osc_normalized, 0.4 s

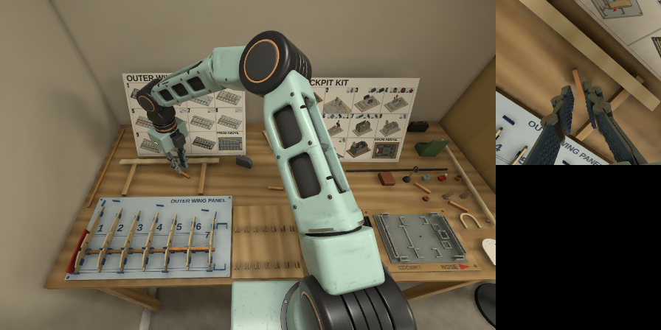R 495 364 909, 0 0 -100, 82 -58 0, 18. Base. Head -1 52. Camera -5 134 1536, 62 -1 -78, -1 -100 0

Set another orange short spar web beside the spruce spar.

[-0.001, -0.001, -0.181, 0.000, 0.000, 0.000, 0.74, 0.000, 0.000, 0.000, 0.000, 0.000]
